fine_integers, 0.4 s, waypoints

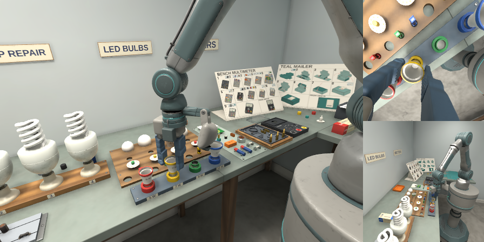R 365 308 65, -2 -1 -100, -82 -58 2, 43. Base. Camera -42 502 385, 82 -43 -37, -48 -87 -6
36541,30779,6526,27765,-14364,-226,4310,0,0,0

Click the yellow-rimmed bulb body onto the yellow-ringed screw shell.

36501,30738,5987,27727,-14347,-255,5810,-3,35,1
